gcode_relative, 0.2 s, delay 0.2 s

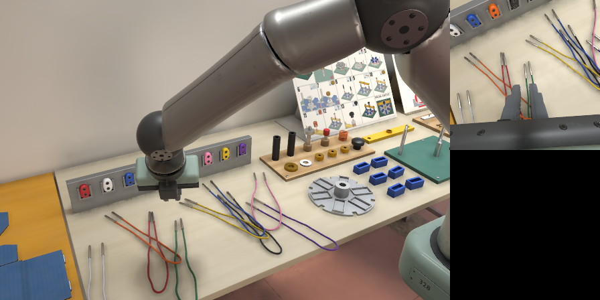R 464 -389 140, -18 -47 -86, -93 37 0, 13. Camera 663 232 606, -40 -77 -49, -89 46 0

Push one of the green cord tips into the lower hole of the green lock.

G91 G1 X-6.3 Y-22.7 Z-35.4 A-2.0 B-4.5 C0.3 S12.6
